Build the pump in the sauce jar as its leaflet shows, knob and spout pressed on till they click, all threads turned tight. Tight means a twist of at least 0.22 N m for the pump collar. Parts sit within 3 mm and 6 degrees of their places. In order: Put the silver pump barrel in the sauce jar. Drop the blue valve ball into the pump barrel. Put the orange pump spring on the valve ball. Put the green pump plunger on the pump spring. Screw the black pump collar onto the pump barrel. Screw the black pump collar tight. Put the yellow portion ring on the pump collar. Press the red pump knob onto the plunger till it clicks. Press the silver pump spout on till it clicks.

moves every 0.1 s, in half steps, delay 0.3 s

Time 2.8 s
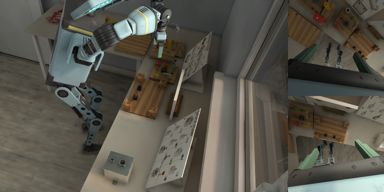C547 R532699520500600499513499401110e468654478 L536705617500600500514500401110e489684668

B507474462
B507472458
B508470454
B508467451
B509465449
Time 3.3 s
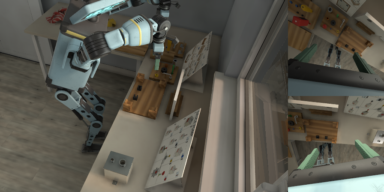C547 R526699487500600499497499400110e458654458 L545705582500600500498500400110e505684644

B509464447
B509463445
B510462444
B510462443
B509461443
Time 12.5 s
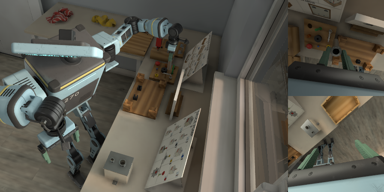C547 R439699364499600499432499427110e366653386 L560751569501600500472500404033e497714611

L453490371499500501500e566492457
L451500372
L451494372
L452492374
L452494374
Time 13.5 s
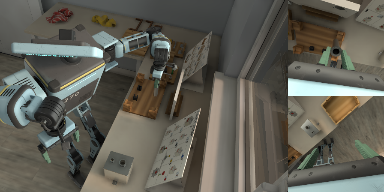C547 R439699364499600499432499427110e366654386 L532747496500600500473500404033e535711575

L452492377
L455492377
L454494378
L454494378
L452496377e477484371
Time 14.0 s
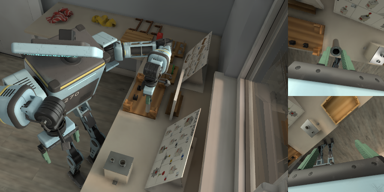C547 R439699364499600499432499427110e366654386 L519745462500600500473500404033e544707537

L452498377e466484378
L454500378e456490381
L452502377e446494385
L452508379e437496390
L455512385e432498402
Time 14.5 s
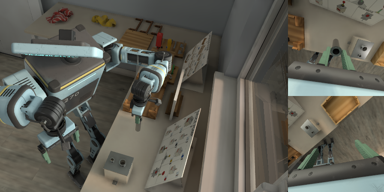C547 R439699364499600499432499427110e366654386 L507745432500600500473500404033e537704501

L458516395e428502409
L465520416e436508431
L476524436e448510447
L488526462e470512473
L497524484e489512488
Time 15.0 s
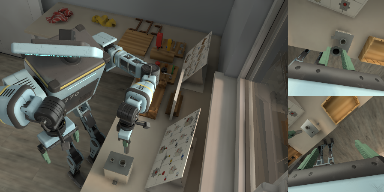C547 R439699364499600499432499427110e366653386 L493749401500600500473500404033e518704475

L502512496
hold
hold
hold
L500500500
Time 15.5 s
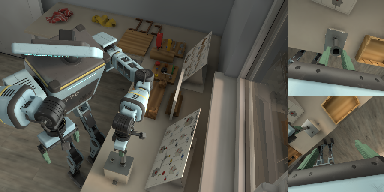C547 R439699364499600499432499427110e366654386 L492754397501600500473500404033e514707471

L500504500
L499508501
L497510500
L497508500
L497508500
L500508500
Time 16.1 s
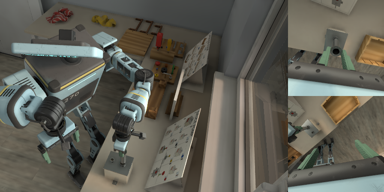C547 R439699364499600499432499427110e366654386 L492755397500600500473500404033e514708471

L500508500
L500506500
L500504500
hold
hold
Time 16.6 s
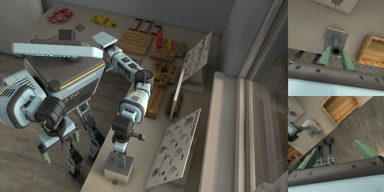C547 R439699364499600499432499427110e366654386 L492757397500600500473500404033e514709471

hold
L500518500
L500538500
L500554500
L500560500
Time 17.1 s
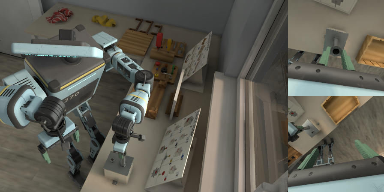C547 R439699364499600499432499427110e366654386 L492759397500600500473500404033e514710471

L500560500
L500552500e499522501
L500540500e497514497
L500526500
L500516500
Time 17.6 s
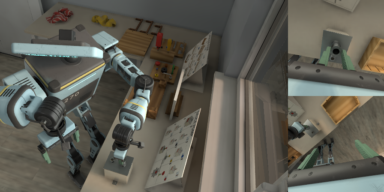C547 R439699364499600499432499427110e366654386 L492776397501600500473500404033e514718471

hold
hold
hold
L500500500501500501516
hold
hold
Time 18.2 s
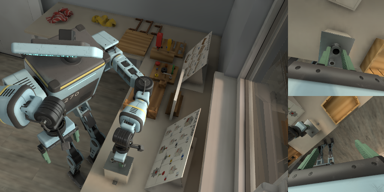C547 R439699364499600499432499427110e366654386 L492779397500600500472500404033e514720471

hold
hold
hold
hold
L502478506
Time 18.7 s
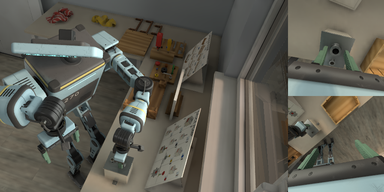C547 R439699364499600499432499427110e366654386 L492779397500600500473500404049e514720471

L509458519500502500500
L527452551499504499500
L546458585
L556468605500502500500e581480597
L557478615501504501500e574484605
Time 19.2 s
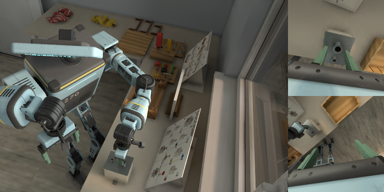C547 R439699363499600499432499427110e366654386 L494771402500600500471500404049e520717476

L555486620501504501500e567492615
L554492621503504500500
L554496621503504500500
L551502621501504501500
L548506623501504501500
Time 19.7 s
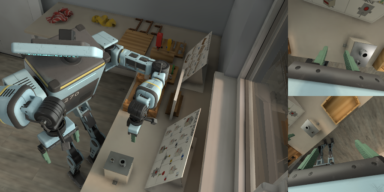C547 R439699364499600499432499427110e366654386 L510765433500600499468500405049e539714505

L548508626501504499481e513498635
L545508626501506499500
L542510623501506501500
L541512624501504501500
L539512626503504500500
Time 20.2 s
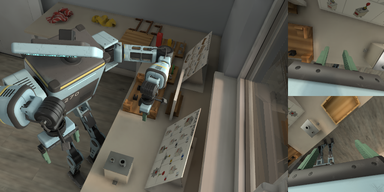C547 R439699364499600499432499427110e366654386 L523767467501600499464500407030e544715542

L536512625501506499500
L534510622
L531512625501504501500
L529512626501506501500
L528512628501506499500
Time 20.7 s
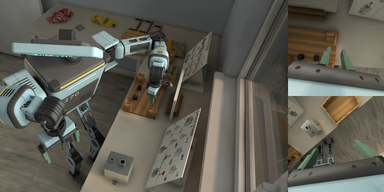C547 R439699364499600499432499427110e366654386 L535770505500600499459500409030e532715580

L526510626501504499500e401492590
L523512629500504500500e398496575
L522514627500504500500e401494561
L518516629501504499500e405490549
L516518627501504499500e413490537
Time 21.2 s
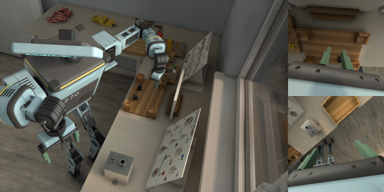C547 R439699364499600499432499427110e366654386 L541773537500600499455499411030e506713606

L514522627501504501500e422494529
L511526627500506500500e432496520
L509530625e440496516
L505534624501504499500e451500511
L504536614e466504506
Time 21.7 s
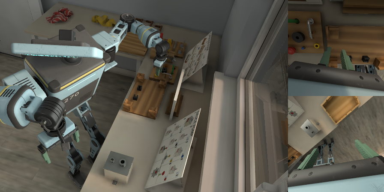C547 R439699364500600499432499427110e366654386 L546779573500600499452499413030e482711616

L502540602503504500500e481506503
L501542582e489510502
L502540560501502499500
L502534536
L500524516
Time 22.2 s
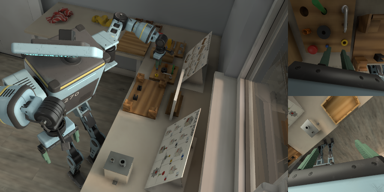C547 R439699364499600499432499427110e366654386 L546789603500600500449500414030e474712618

L500514506
L500504500500500500500
hold
hold
L500510500
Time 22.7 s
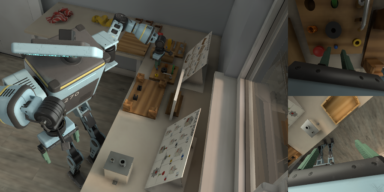C547 R439699364499600499432499427110e366654386 L546795608500600500448500414030e474714618

L501522501
L503526500
L501526499
L500520500
L500514500
hold
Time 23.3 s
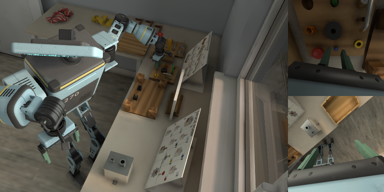C547 R439699364499600499432499427110e366654386 L547800608500600500448500414030e476715618

hold
L500500500500500500479
hold
hold
hold
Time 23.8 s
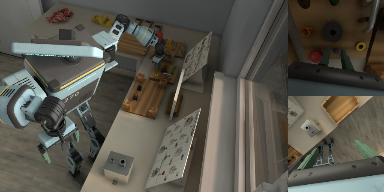C547 R439699364499600499432499427110e366654386 L547802608500600500448500414030e477715618

hold
hold
L499478496500500500497
L500454484500498500500e489492502
L500438455e489490502
L499432423500498500500
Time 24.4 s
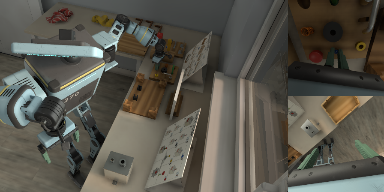C547 R439699364499600499432499427110e366654386 L547801608500600500448500414011e476714618

L498436401500496500500
L498446387e527492495
L495456379499498501500e540500491
L492462379499496501500e550502487
L490466378500496500500e563504481
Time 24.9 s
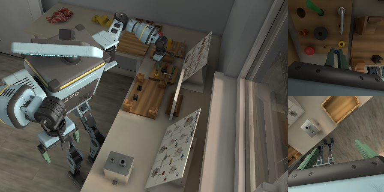C547 R439699364499600499432499427110e366654386 L546783585501600500451501413011e478711617

L489472376500496500500e572506476
L485476374499496501500e580506469
L485478374499496501500e589508459
L482482374499494501500e595508448
L478486375e597506435
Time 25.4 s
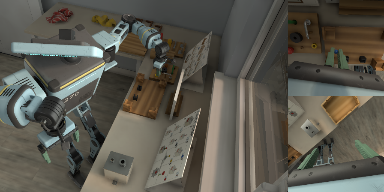C547 R439699364499600499432499427110e366654386 L544775555501600501454501411011e495712612

L478486375500496500500
L475488375500494500500
L474488374
L471488376499496501500
L468488376499494501500e572498380
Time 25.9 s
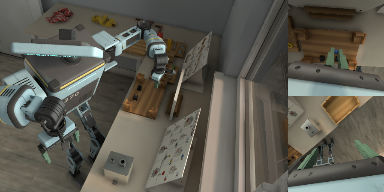C547 R439699364499600499432499427110e366654386 L537770516500600501458501409011e523714592

L465488376500494500500
L464486377499496499500
L461488377497496500500
L461488377499496501500e522494365
L459488379500496500500e511490365
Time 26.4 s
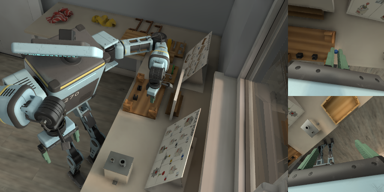C547 R439699364499600499432499427110e366654386 L528767482500600501462501407011e542715557

L456490381499496499500e498492368
L453494381500496500500e487496370
L451494381499496501500e475496375
L449500382497496500500e465498379
L449504382497496500500e455498382
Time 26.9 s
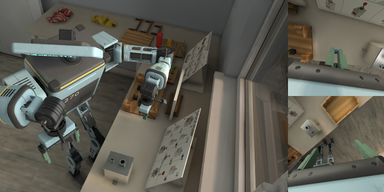C547 R439699364499600499432499427110e366654386 L517764452500600501466501406011e543713520

L448508383
L446512385499498499500
L447518392500496500500
L453524405
L462532424497498500500
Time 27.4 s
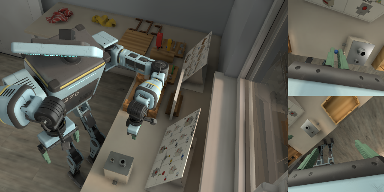C547 R439699364499600499432499427110e366653386 L503765419500600500469500405011e529713487

L476538449e459512459
L488538471497498500500
L497532487
L500524497
L501514501
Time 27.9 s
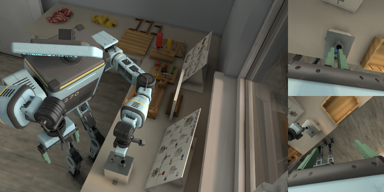C547 R439699364499600499432499427110e366654386 L492773398500600501472501404011e515717471

hold
hold
L501500499500500500517
hold
hold
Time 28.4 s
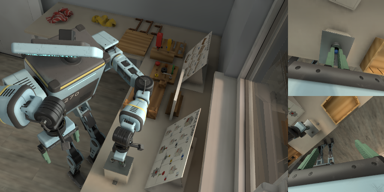C547 R439699364499600499432499427110e366654386 L492777397500600500472500404011e515719471

hold
hold
hold
hold
hold
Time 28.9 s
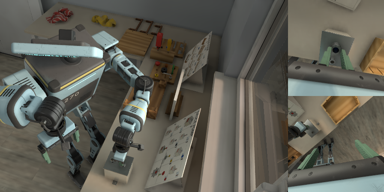C547 R439699364499600499432499427110e366654386 L492777397500600500472500404028e514719471

hold
hold
hold
hold
hold
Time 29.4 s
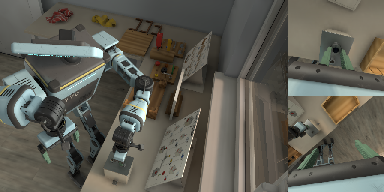C547 R439699364499600499432499427110e366654386 L492777397500600500472500404028e514719471

hold
L504484507
L510468520
L524464551
L538472582
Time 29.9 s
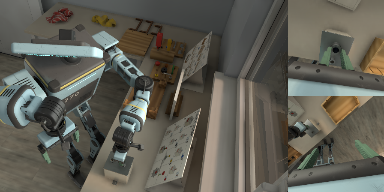C547 R439699364499600499432499427110e366654386 L492777397500600500472500404028e515718472

L549480604e577488590
L552486617e574488605
L552492619e566494610
L551496621e555500617
L549502622e545504620
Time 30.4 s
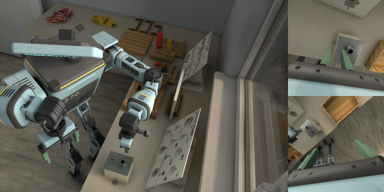C547 R439699364499600499432499427110e366654386 L501769417500600499472499404028e533715492

L549502622e535500624
L548508623e525502628
L548506623503500500507
L546508622
L546510622
